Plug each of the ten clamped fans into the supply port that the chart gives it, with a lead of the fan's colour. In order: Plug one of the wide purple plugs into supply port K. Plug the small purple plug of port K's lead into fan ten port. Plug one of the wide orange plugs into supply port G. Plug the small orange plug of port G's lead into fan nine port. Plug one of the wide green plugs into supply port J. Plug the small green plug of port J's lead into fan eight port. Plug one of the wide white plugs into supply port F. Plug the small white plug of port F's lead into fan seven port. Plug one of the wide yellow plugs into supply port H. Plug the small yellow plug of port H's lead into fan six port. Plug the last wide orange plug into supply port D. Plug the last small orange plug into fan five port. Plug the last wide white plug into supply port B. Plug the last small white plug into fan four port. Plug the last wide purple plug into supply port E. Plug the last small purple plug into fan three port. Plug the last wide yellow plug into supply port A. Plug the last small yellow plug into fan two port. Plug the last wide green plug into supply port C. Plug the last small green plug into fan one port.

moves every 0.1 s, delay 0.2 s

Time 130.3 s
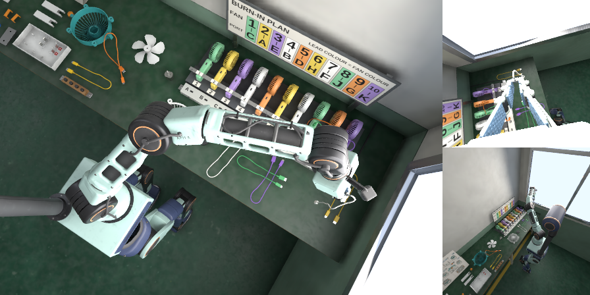C579 R578703258540588475447500415014e465657291

R499545499504496505500
R494550504505494504500
R484544516507491501500
R473537530508488498500
R466533536508486497500e466473503
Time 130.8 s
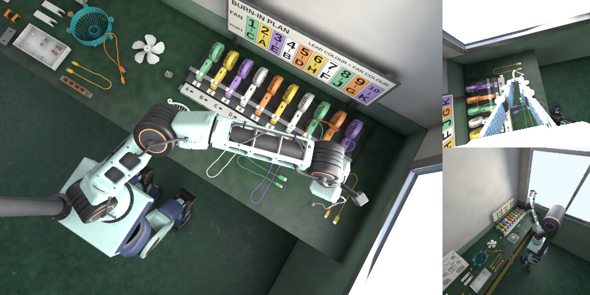C579 R576724259536592484454502411014e464656292

R464533537509485497500e469474495
R464533537510485498500e475477486
R465532536510485498500
R465532536510485499500
R465533537510484499500
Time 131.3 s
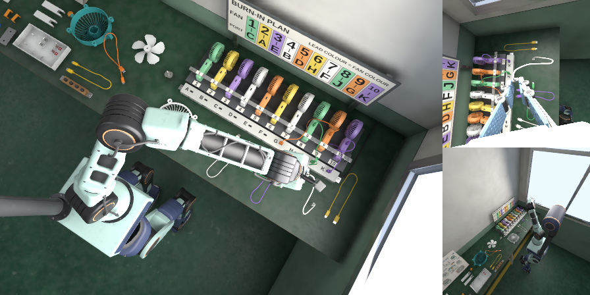C579 R558742279542590509479520404014e449643288

R468532536508483500500
R470534536506480500500
R478535535501476498500
R485536533496471496500e521514506
R493535529492468493500
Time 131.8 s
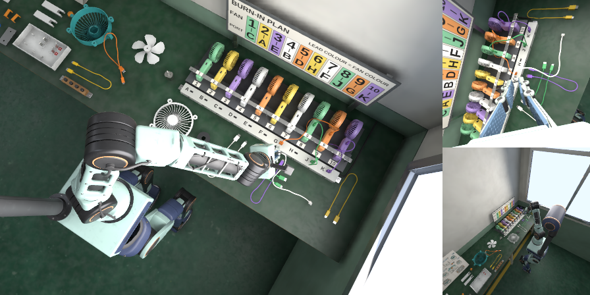C579 R541760298537586535511533406014e451641279

R499532525490467490500
R503530521489467488500
R504529519491468487500
R504529517494473488500
R503528512496480490500
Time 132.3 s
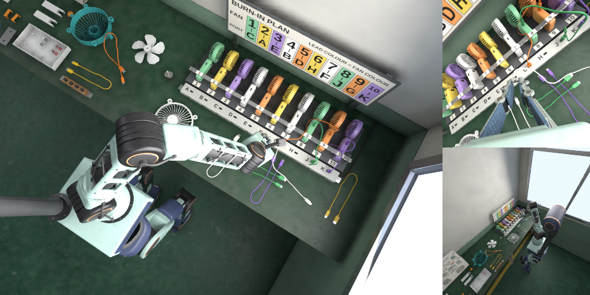C579 R539778313528588540567512427014e463651283

R501525507498488494500
R500519502499495497500
R500511500
R501506500
R500504500
